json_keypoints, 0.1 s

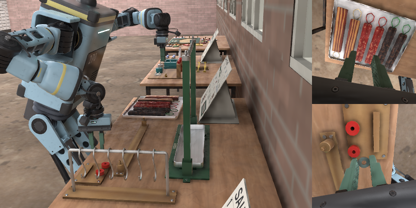R 227 -419 84, 0 0 -100, -99 -16 0, 21. L 367 355 273, 0 1 -100, 0 -100 -1, 30. Base. Camera 617 -1490 576, -15 95 -29, 99 15 -4
{"right": {"points": [226.4, -419.2, 203.6, 247.0, -416.1, 83.6, 206.3, -422.6, 83.6]}, "left": {"points": [367.8, 353.8, 393.5, 367.1, 330.1, 273.2, 367.3, 379.8, 273.7]}, "base": [0.0, 0.0, 0.000]}

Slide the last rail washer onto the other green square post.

{"right": {"points": [232.9, -415.0, 207.0, 242.5, -413.1, 87.0, 222.6, -416.5, 87.0]}, "left": {"points": [367.9, 353.9, 393.4, 367.2, 330.1, 273.2, 367.5, 379.8, 273.6]}, "base": [0.0, -0.1, 0.000]}
